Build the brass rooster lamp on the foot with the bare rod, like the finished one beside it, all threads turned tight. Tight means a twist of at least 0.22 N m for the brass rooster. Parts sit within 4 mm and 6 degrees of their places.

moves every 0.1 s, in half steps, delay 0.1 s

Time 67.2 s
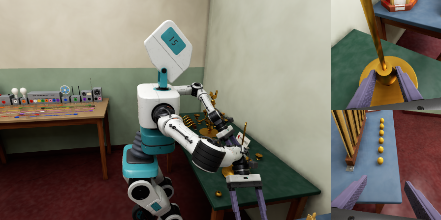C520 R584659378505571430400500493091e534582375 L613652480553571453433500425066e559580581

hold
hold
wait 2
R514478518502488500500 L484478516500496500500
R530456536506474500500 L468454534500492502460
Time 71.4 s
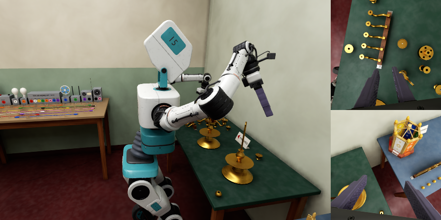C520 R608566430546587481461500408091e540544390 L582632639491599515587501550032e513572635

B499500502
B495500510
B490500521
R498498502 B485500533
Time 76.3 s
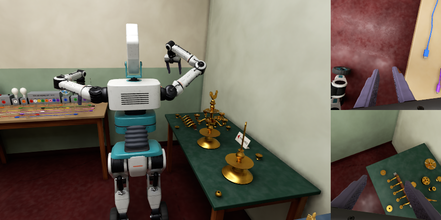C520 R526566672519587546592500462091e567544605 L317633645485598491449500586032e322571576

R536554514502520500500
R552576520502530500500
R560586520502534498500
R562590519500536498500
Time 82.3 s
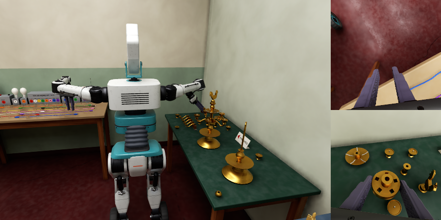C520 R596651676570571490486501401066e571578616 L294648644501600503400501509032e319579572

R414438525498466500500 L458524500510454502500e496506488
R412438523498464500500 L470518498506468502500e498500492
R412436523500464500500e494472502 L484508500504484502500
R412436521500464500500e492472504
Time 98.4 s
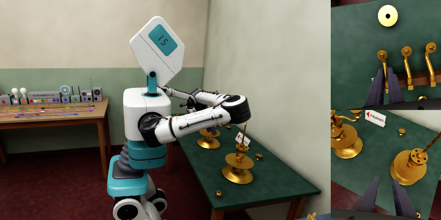C520 R570620491543587525550500413032e562554402 L565679639509600502483500598009e494589606

R512502468496530508500 L500468500
R516504456496544510500 L498456498
R516504450496552512500 L496448494e486474508
R518504446496554514500 L490432482500504500500
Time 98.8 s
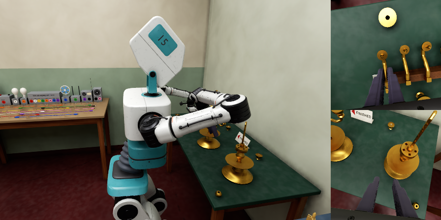C520 R573621483543590512526501404032e561553403 L564672639509600502483500599009e491585607

R518504444498556514500 L482416466500508500500
R518504444500558512500e496496488 L474410454498510502500
R518502444502558512500e494494484 L470410444498512502500
R518502444502560512500 L469414436498514502500
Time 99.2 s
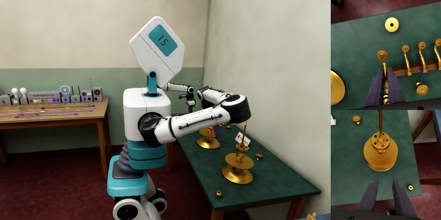C520 R577622471534594495484500401032e561553400 L560654631509600501489500599009e480580609

R518502444504562512500 L469416430498514500500
R518504444506562512500 L471420428498516502500
R520502444506564510500 L473422424498518502500
R520502444506566508500 L475426418498518502500
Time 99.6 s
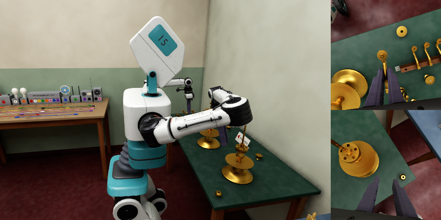C520 R581622459521597486441501419032e560555393 L554636616509600501500499600009e472579610

R520502444508566506500e490504464 L477430414498520502500
R520502444508566506500e488504462 L481434410498522502500
R522500444508568504500e488508464 L487440404498524502500
R524502446508568502500e486510462 L495450398498526502500
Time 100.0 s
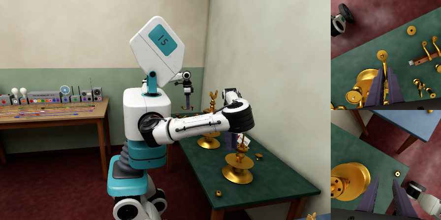C520 R585623447507598484409500459032e558557385 L549621597509600499515499599009e473576610

R526502446508570502500e484508462 L501458394498526500500
R526500444506570500500 L511470390498528500500e548468490
R526500444506570498500 L521482390498528502500e560464486
R528502446504572498500 L529494390498528502500e570470483
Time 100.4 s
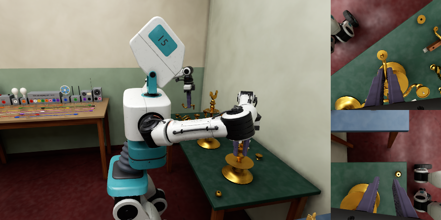C520 R591623435499599488401500510032e554558376 L550613574509600498535499594009e483570608

R530504446504574498500 L535504392498526500500e574472477
R530504446502572498500 L541512396498524500500
R530504444502572498500 L545514398498524500500
R532506444500574500500 L547518398498522498500
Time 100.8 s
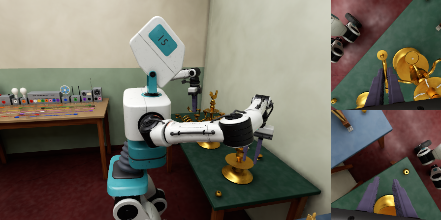C520 R597624423495600493421500561032e551560371 L558614551507600496552500586009e501565601

R532506446500574500500 L547522400500518498500e580484451
R532506450498570500500 L549522402500516498500e580486443
R532506452498566500500 L549522402498516500500e577490439
R526506462498554502500 L551524404498516500500
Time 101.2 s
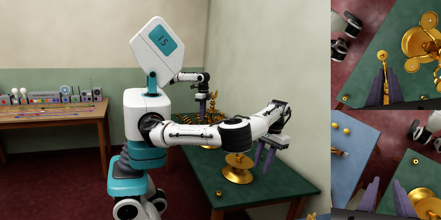C520 R604625412492600497464500593032e550562369 L568619530506600495563500577009e519562589

R518504474500538500500 L551526404500514498500
R508502488500520500500 L551524402500512498500
R502500496 L551522402498512498500
R500500500 L551522404498512498500e553506414
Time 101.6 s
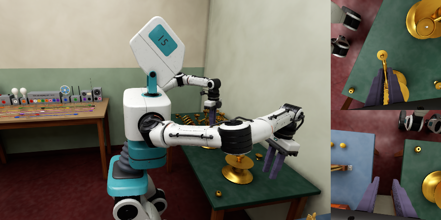C520 R608626407490600499488500599032e550563368 L579624508505600494571500570009e534563571

L549522408498510498500e545506414
L541516424500508498500
L530512444
L518506472500502498500
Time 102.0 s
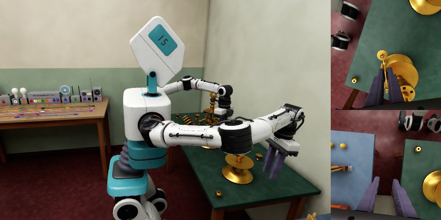C520 R608626407490600499488500599032e550563368 L588629490505600494576500565009e542565554

L506502492
hold
hold
L520500508
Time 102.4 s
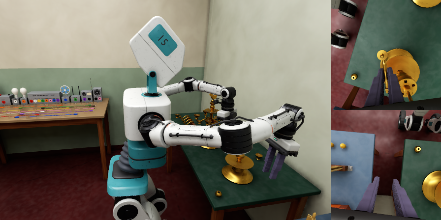C520 R608626407490600499488500599032e550563368 L589629488506600494576500565009e542565553

L540502514498502500500
L550504518
L550506518500502500500
L538508514
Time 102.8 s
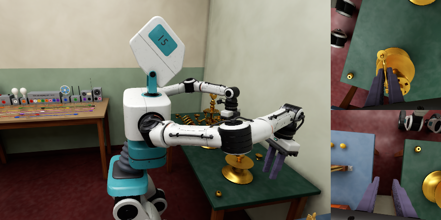C520 R608626407490600499488500599032e550563368 L598630491505600493577501564009e544568550

L524514508
L512514504
L504514502500500500500
L500514500
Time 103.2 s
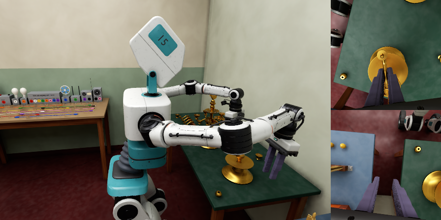C520 R608626407490600499488500599032e550563368 L602633492505600493577501563009e544570549

L500516500
L500518500e500502500
L500520500
L498520500
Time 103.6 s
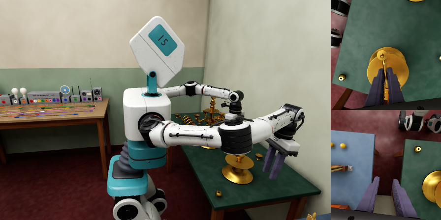C520 R608626407490600499488500599032e550563368 L602637492505600493577501563009e544571549

L498518500
L500510502
hold
hold
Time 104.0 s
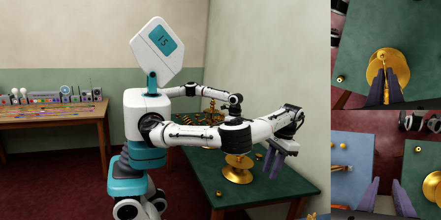C520 R608626407490600499488500599032e550563368 L602639492505600493577501563009e545572549

L500504500500500500523
hold
L500504502502500502500
hold
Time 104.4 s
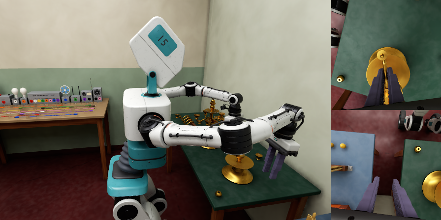C520 R608626407490600499488500599032e550563368 L602640492505600493577501563021e545572549

hold
hold
L500496498
L500482498
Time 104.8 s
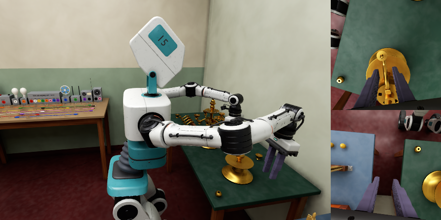C520 R608626407490600499488500599032e550563368 L602640492504600493577501563032e545572549

L498466502
L492454512500498500500
L482448524500496500500
L464446546500494500500e476464558
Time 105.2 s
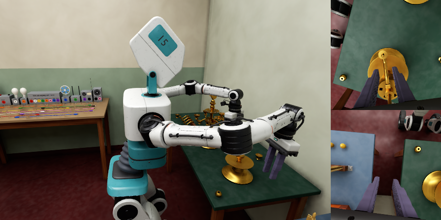C520 R608626407490600499488500599032e550563368 L600630495505600493576501564032e543568552

L447452568500490500500
L439462580500488500500
L437472583500488502500
L435480585500488502500e443488588
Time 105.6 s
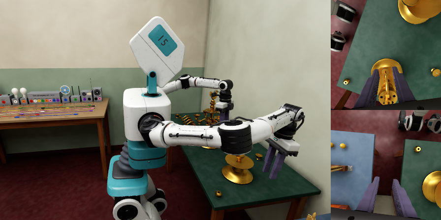C520 R608626407490600499488500599032e550563368 L588622511506600493571500570032e534563571

L435484587500486502500
L435486587500486502500
L437488587500488502500
L437492589500486502500
